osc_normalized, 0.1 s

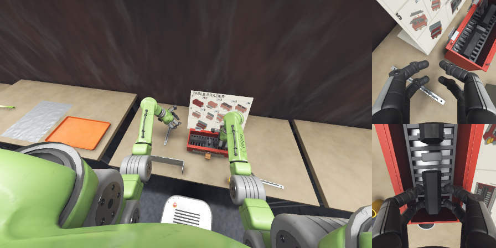R 519 -148 82, 2 0 -100, 100 0 2, 40, tips 18 -28 146, 18 28 146, -18 28 146, -18 -28 146. L 577 165 145, 28 -46 -84, -85 -52 0, 20, tips 19 18 146, 18 -18 145, -18 -18 146, -18 18 146. Base. Camera 105 14 816, 57 11 -81, 18 -98 0

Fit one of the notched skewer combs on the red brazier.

[-0.001, -0.048, 0.046, 0.022, 0.000, -0.038, 0.32, 0.000, -0.008, 0.001, 0.000, 0.000, 0.000, 0.000, 0.000, 0.000, 0.000, 0.000, 0.000, 0.014, 0.029, -0.030, 0.024, 0.016, 0.100, 0.80, 0.000, 0.006, 0.002, 0.000, -0.010, 0.005, 0.000, -0.013, 0.005, 0.000, 0.010, 0.005, 0.000, 0.000, 0.000]
